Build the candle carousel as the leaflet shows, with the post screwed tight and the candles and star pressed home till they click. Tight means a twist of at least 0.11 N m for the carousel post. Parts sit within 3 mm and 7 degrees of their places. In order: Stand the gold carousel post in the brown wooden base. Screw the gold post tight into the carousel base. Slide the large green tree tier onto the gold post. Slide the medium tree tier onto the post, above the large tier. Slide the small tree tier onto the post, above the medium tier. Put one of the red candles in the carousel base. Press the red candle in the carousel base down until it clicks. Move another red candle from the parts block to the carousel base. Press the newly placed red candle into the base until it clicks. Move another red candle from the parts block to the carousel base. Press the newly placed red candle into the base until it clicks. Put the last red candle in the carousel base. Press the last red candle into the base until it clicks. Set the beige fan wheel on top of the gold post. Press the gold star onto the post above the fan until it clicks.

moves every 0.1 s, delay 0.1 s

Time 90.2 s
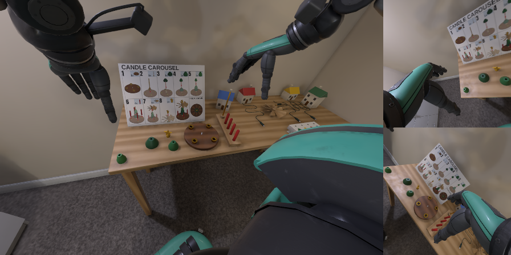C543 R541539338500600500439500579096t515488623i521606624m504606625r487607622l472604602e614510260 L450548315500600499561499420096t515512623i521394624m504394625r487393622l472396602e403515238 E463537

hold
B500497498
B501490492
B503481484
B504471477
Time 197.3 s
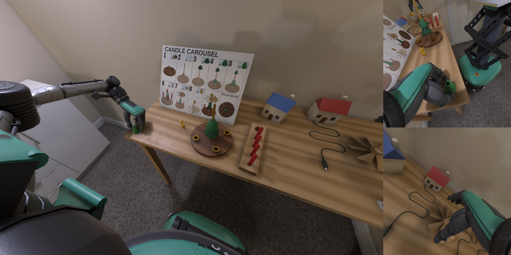C550 R644584310500600500537500593096t515488623i521606624m504607625r487607622l472604602e622531203 L425615345491591460402500522018t517478624i515432625m506457571r490460563l479460556e396538300 E523542

L500494499m500500497l500500498
L500487500t500487497m500500497r500500497l500500498
L500482500t501492498i501508498m500500497l500500498
L500483499t501495499i501505499m500500497r500499498l500499498
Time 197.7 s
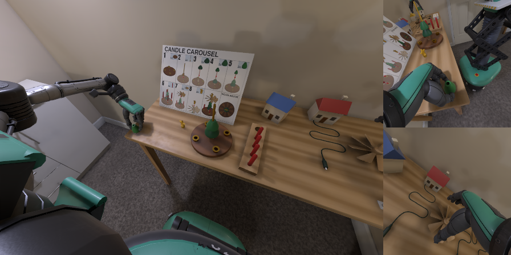C550 R644584309500600500537500593096t515488623i521606624m504607625r487607622l472604602e622531203 L425611345491591460402500522018t515477624i515432625m506457567r490460559l479460554e395537299 E523542

L500489499m500499498
Lm500499500r500498499
Lr500499500
hold
L502499500
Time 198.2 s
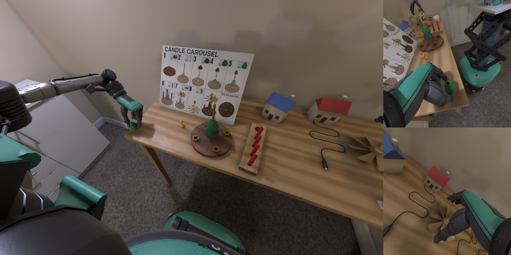C550 R644584309500600500537500593096t515488623i521606624m504607625r487607622l472604602e622531203 L425608345491591460402500522019t515477624i515431625m506456565r490458558l479459552e394536297 E523542

L512492498
L524484496
L537476494
L546471492
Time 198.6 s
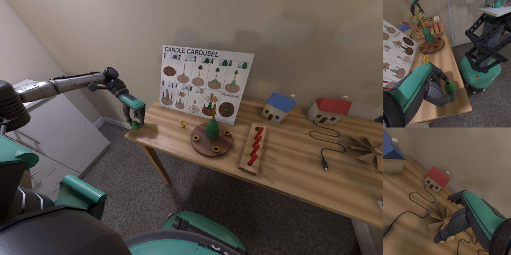C550 R644584309500600500537500593096t515488623i521606624m504607625r487607622l472604602e622531203 L431604344491591460402500522019t515477624i515431625m506456565r490458558l479459552e393535297 E523542

L549469491
L549469491m500500501l500500501e505490505
L549469491
L549469492t501494499
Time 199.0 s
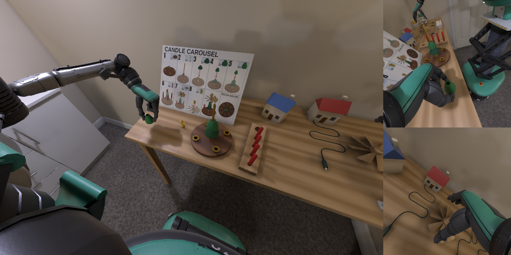C550 R644585310500600500537500593096t515488623i521606624m504607625r487607622l472604602e622531203 L451592341491591460402500522019t515477624i515431625m506456565r490458558l478459552e394532298 E523542

L549469491
L550468491
L550469491e520487515
L549470492
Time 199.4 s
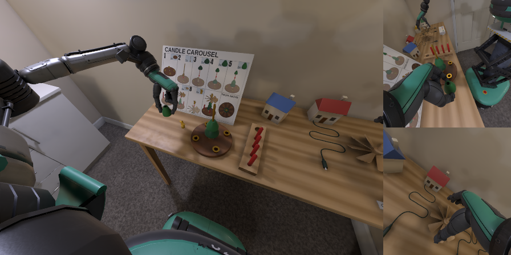C550 R644585310500600500537500593096t515488623i521606624m504607625r487607622l472604602e622532203 L473578337491591459402500522019t516477624i515431625m506456566r490458558l478459553e400529303 E523542

L549469492
L548470491
L547470491e529485514
L544473492
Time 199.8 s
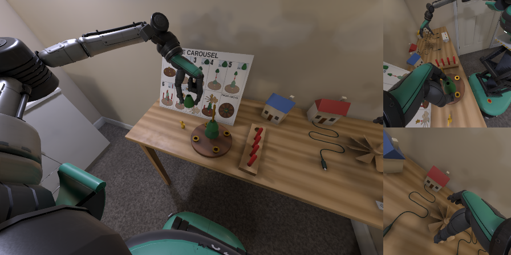C550 R644585310500600500537500593096t515488623i521606624m504607625r487607622l472604602e622532203 L495565334491591459402500522019t516477624i515431625m506456566r490458558l478459553e412524311 E523542

L536481494499499500500
L527491495
L516506497
L507515499
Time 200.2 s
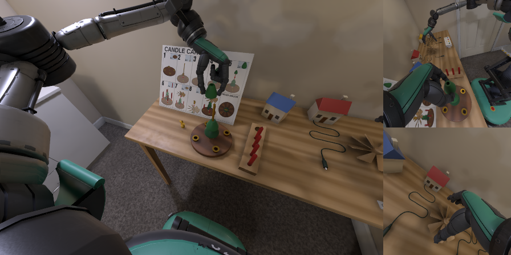C550 R644584309500600500537500593096t515488623i521606624m504607625r487607622l472604602e622531203 L511556331491590458402500521019t516477624i515431625m506456566r490458558l478459553e422519315 E523542

L501512500
L500504500
hold
hold
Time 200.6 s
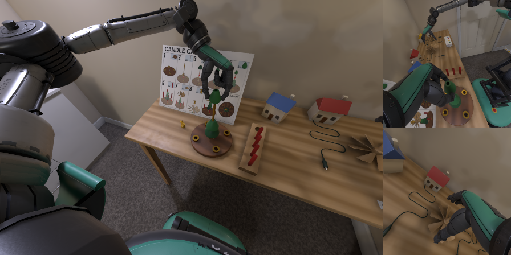C550 R644584309500600500537500593096t515488623i521606624m504607625r487607622l472604602e622531203 L513561331491591458402500521019t516477624i515431625m506456566r490458558l478459553e424521315 E523542

L500504500
L500508500501500499500e499501500
L500510500e499501500
L500510500e499502500
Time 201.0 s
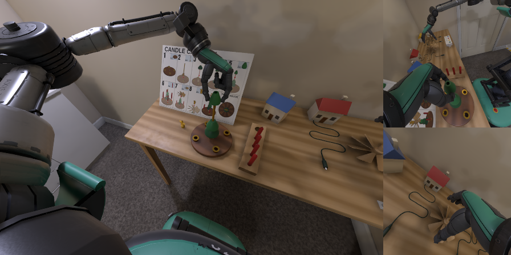C550 R644584309500600500537500593096t515488623i521606624m504607625r487607622l472604602e622531203 L513563331492591459402501521019t516477624i515431625m506456566r490458558l478459553e423521315 E523542

L500510499
L500511500
L500517500
L500524500
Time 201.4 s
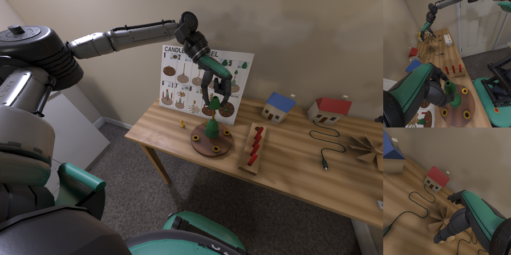C550 R644584309500600500537500593096t515488623i521606624m504607625r487607622l472604602e622531203 L513568331492591459402501521019t516477624i515431625m506456566r490458558l478459553e423522316 E523542

L500528500
L500529500e503508502
L500526500
L500520500500500500500
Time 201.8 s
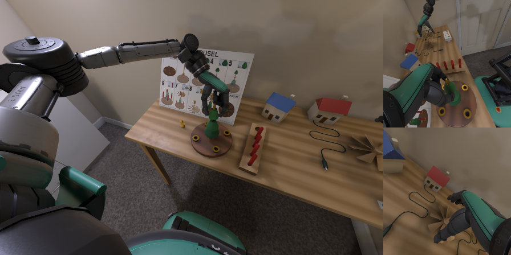C550 R644584309500600500537500593096t515488623i521606624m504607625r487607622l472604602e622531203 L513580331492591459402501521019t516477624i515431625m506456566r490458558l478459553e424527316 E523542

L500511500
L500503500
hold
hold
Lt501497500i500503500
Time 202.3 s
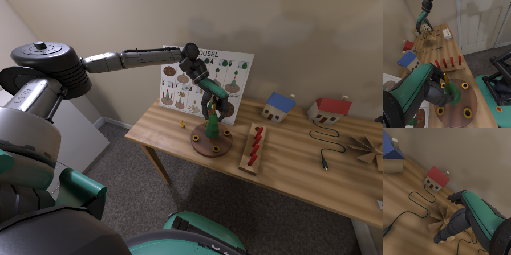C550 R644584309500600500537500593096t515488623i521606624m504607625r487607622l472604602e622531203 L513585331492591459402501521019t516477624i515431625m506456566r490458558l478459553e424529316 E523542

L500499501t501500500i500501500
L500499502t500501500i500499500
L501498503t499502500i500498500
L503492510t499502500i500498500
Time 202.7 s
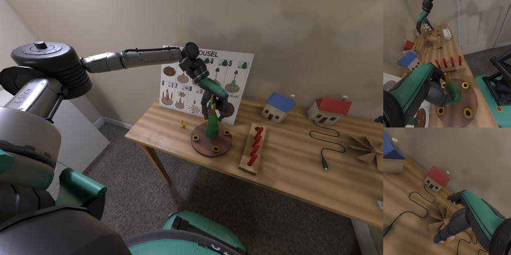C550 R644584309500600500537500593096t515488623i521606624m504607625r487607622l472604602e622531203 L513584332492591459402501521021t517479624i515430626m506456566r490458558l478459553e424529316 E523542

L505486517t499503500i500497500
L510483521501500500500t499503500i500495500m500501503r500500502l500500502
L516484519503500499500i500495500m500501505r500500503l500500503
L527491506507500498500m500500506r500500504l501502505e518493503
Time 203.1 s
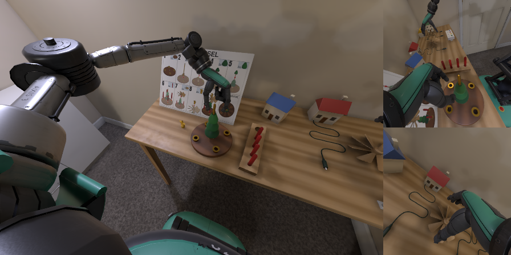C550 R644584309500600500537500593096t515488623i521606624m504607625r487607622l472604602e622531203 L517579339492591460402501521026t516482624i515426626m506456568r490458559l478459554e429528318 E523542

L538499492511500497500m500500505r500500503l501502503e516492502
L545503482513500496500l501501503e517492502
L549505478514499495500m500500502r499500502l500500502e517493501
L550507477514499494500e521492501
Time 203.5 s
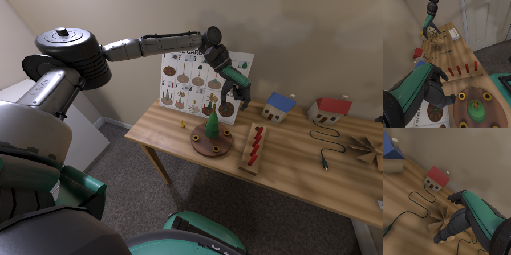C550 R644584309500600500537500593096t515488623i521606624m504607625r487607622l472604602e622531203 L534578336496597475402502521028t515482624i515424626m506456573r490458563l479461558e438525319 E523542

L549508477514499494500
L543510479513499495500r500501501
L535511483511500496500
L522516489507500497500
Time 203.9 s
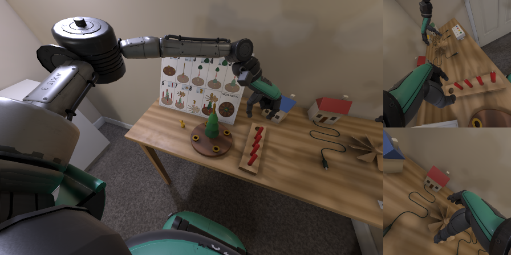C550 R644584309500600500537500593096t515488623i521606624m504607625r487607622l472604602e622531202 L554582328503600495402504521028t515483624i515424626m506456574r490459565l478461560e448522319 E523542

L510519495r500501501e510504500
L503513498
hold
hold
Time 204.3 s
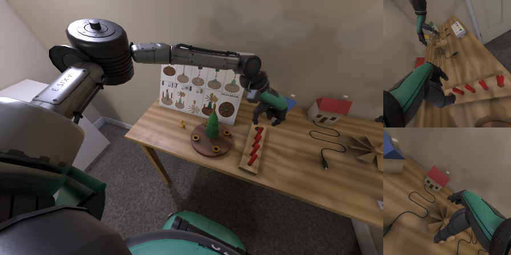C550 R644584309500600500537500593096t515488623i521606624m504607625r487607622l472604602e622531202 L558589326505600499402505521028t515483624i515424626m506456574r490460566l478461560e453523319 E523542

hold
L499509500t500497500i500504500
L499519501t500495500i500506500
L499522501
L500521500t500496500i500506500
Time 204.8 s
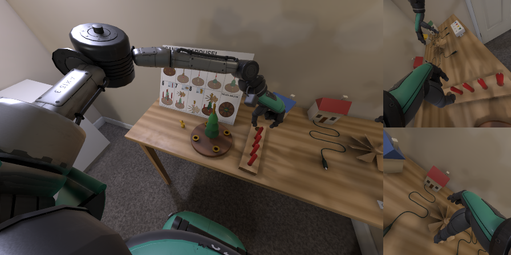C550 R644584309500600500537500593096t515488623i521606624m504607625r487607622l472604602e622531203 L558593327505600499402505521024t516480624i515427626m506456574r490460566l478461560e453525320 E523542

L500518499t500496500i500505500
L500514500e505504500
L500508500t499496500e502498499
Lt500496499i500506498e501499500
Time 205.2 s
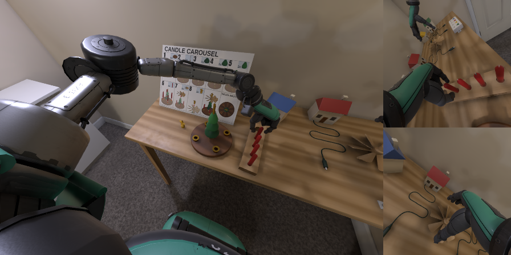C550 R644584309500600500537500593096t515488623i521606624m504607625r487607622l472604602e622531203 L558601327505600499402505521016t516476624i515433626m506456574r490460566l478461560e455529320 E523542

Lt500499500i500501500
Lt500499500
hold
hold
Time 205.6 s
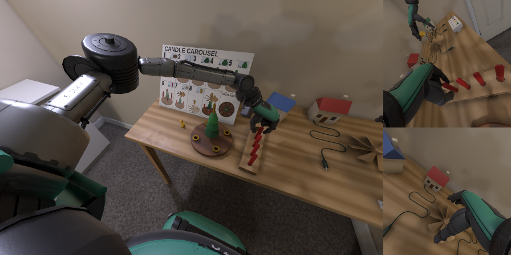C550 R644584309500600500537500593096t515488623i521606624m504607625r487607622l472604602e622531202 L558601327505600499402505521013t515473624i516435625m506456574r490460566l478461560e455528319 E523542

Lt500496500i500506500
Lt500496500
Lt500496500i500507500
Lt500496500i501507500
Lt500496500i501506500
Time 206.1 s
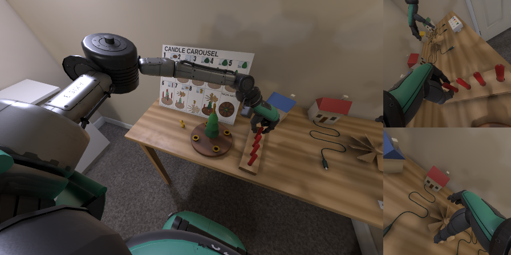C550 R644584309500600500537500593096t515488623i521606624m504607625r487607622l472604602e622531202 L558601327505600499402505521006t515469624i516440626m506456574r490460566l478461560e455528319 E523542

Lt499500500i501503499
Lt500494498i501508497m500500499r500500499l500500499
Lt501488496i502513495m500500497r500500497l501500497
Lt502483494i502515494
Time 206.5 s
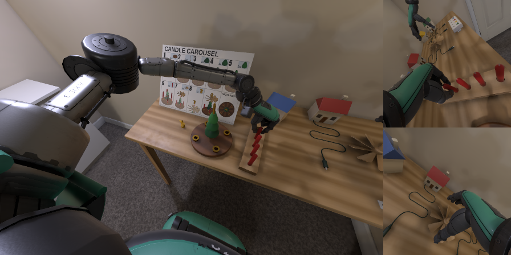C550 R644584309500600500537500593096t515488623i521606624m504607625r487607622l472604602e622531203 L558601327505600499402505521004t515469625i516443626m506456574r490460566l478461560e455528320 E523542

Lt502484495m500500497r500500497
L499495500t502484495i503516494m500500497r500500497l501500498
L499488500m500500497l501500498
L500483500m500500497r500500497l500500498
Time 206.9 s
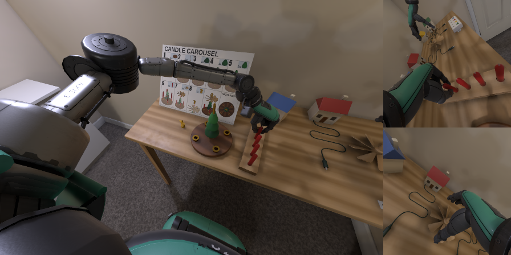C550 R644584309500600500537500593096t515488623i521606624m504607625r487607622l472604602e622531202 L558600327505600499402505521003t515467624i516444626m506456570r490460562l479461556e455528319 E523542

L500481499m500500497r500499497l500500498
L500485499
L500492500m500500497r500499498l500499498
hold
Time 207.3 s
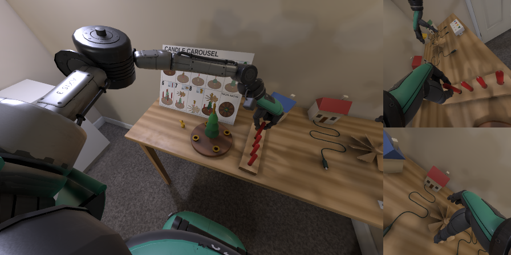C550 R644584309500600500537500593096t515488623i521606624m504607625r487607622l472604602e622531203 L558593326505600499402505521003t515467624i517444626m506456567r490460559l479461554e453525319 E523542

hold
Lm500499498r500499498l500499498
L493499503
L480496508
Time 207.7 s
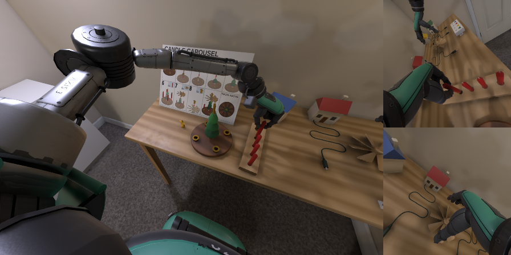C550 R644584309500600500537500593096t515488623i521606624m504607625r487607622l472604602e622531202 L558593327505600499402505521003t515467624i517444626m506455564r490459557l478459552e453525319 E523542

L466493514501499501500t503484495r500498499l500499500e469495500
L455491519e459495498
L449490522e456498496
L446490523500501500500e454501493
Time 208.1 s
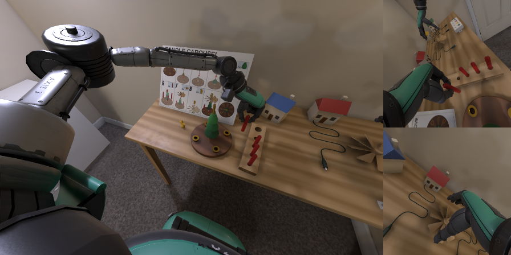C550 R644585310500600500537500593096t515488623i521606624m504607625r487607622l472604602e622531203 L542590334504600500402504520003t516467624i517444626m506455563r490457555l478458551e441524319 E523542

L447489523e458501491
L449489522e462501489
L455492520500500501500
L463499515
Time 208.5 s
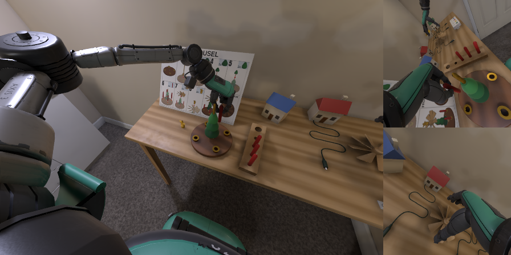C550 R644584309500600500537500593096t515488623i521606624m504607625r487607622l472604602e622532203 L519586343505600500402505521003t516467624i517444626m506455563r490457555l478458551e422524315 E523542

L474509510
L488516506
L496516503
hold
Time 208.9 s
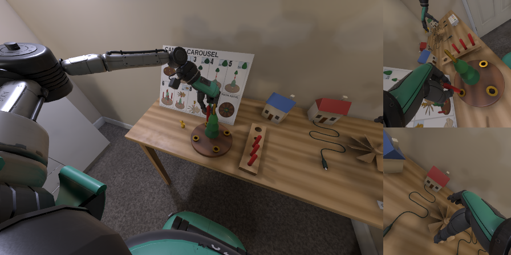C550 R644585310500600500537500593096t515488623i521606624m504607625r487607622l472604602e622531203 L510590347504600500402504521003t516467624i517444626m506455563r490457555l478458551e415528313 E523542

hold
hold
hold
L501505500
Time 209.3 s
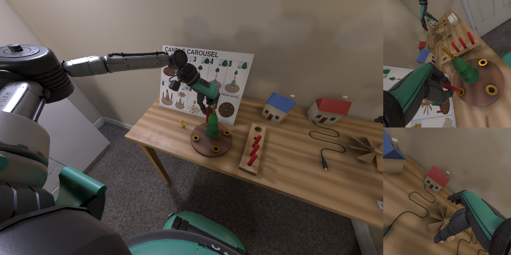C550 R644585310500600500537500593096t515488623i521606624m504607625r487607622l472604602e622531203 L510591347504600500402504521003t516467624i517444626m506455563r490457555l478458551e415528313 E523542

L501509500
L501511500
L500510500
L500510500e502501501
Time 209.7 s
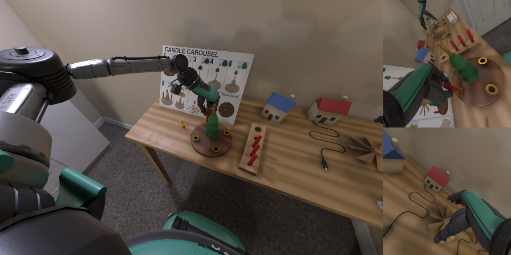C550 R644585310500600500537500593096t515488623i521606624m504607625r487607622l472604602e622531203 L510595347504600500402504521003t516467624i517444626m506455563r490457555l478458551e416530313 E523542

L500509500e502500501
L500505500
L500502499
hold
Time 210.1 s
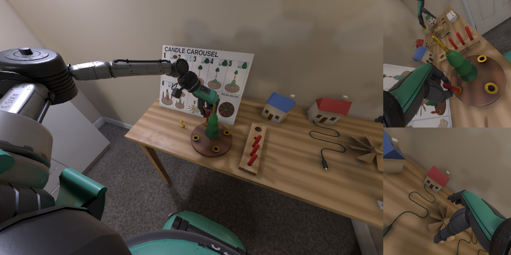C550 R644584309500600500537500593096t515488623i521606624m504607625r487607622l472604602e622531203 L510598347504600500402504521003t516467624i517444626m506455563r490457555l478458551e416530314 E523542

Lt503484495i501515494
Lt503488497i501512496
Lt501496499i501504499
Lt499501500i501500500
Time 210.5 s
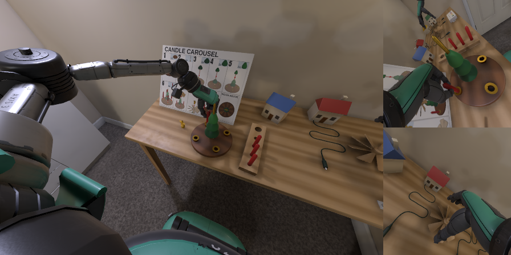C550 R644584310500600500537500593096t515488623i521606624m504607625r487607622l472604602e622531203 L510598347504600500402504521003t517467624i516443626m507455563r490457555l478458551e416530314 E523542

Lt499502500i501499500
Lt499502500i500498500
Lt500502500i500498500
Lt499505500i499493500m500500502r500501501l500501501
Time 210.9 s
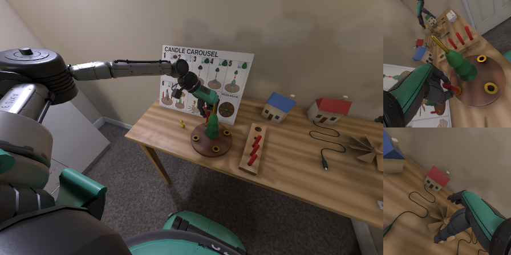C550 R644584309500600500537500593096t515488623i521606624m504607625r487607622l472604602e622531203 L510598347504600500402504521007t516470624i517441626m507455563r490457555l478458551e416530313 E523542

Lt499504500i499493499m500499504r500501502l500500503
Lt499501500i498495499m500501507r500502506l500501504
Lm500501504r500501504l501502506
L500498500500500499500m500503505r500502507
